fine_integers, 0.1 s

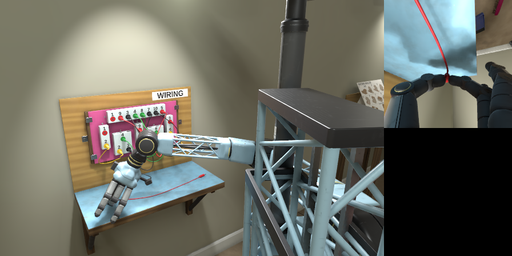R -622 481 784, -56 -8 -83, 14 -99 0, 5, tips 0 -17 157, 30 94 176, 0 11 160, -30 94 176. Base. Camera -317 -411 1342, 2 96 -29, 100 -2 -1
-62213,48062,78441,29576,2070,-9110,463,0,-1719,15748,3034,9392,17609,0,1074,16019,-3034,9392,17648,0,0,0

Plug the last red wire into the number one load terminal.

-61256,49174,78467,29643,1813,-9113,0,0,-1013,15344,3034,9403,17600,0,-126,15309,-3034,9468,17646,-1,2,222
